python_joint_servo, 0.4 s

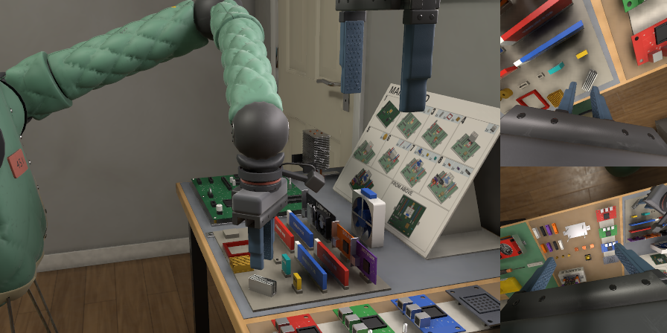R joints 0 113 19 106 -63 101 -158, 576 -591 362, 0 0 -100, 0 100 0, 110. L joints 112 -3 -106 103 -72 69 59, 541 -300 57, 0 0 -100, -65 -76 0, 28. Torso joints 501. Base. Camera 324 -1054 435, 25 93 -28, 96 -26 -2
right.servo_j([0.006, 1.966, 0.336, 1.844, -1.095, 1.763, -2.754])
right.gripper.move(0.110)
left.servo_j([1.957, -0.058, -1.856, 1.791, -1.249, 1.206, 1.028])
left.gripper.move(0.028)
torso.move(0.501)
base.move(0.000, 0.000, 0.000)

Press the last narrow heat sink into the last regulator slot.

left.servo_j([1.928, -0.076, -1.860, 1.778, -1.277, 1.201, 0.927])
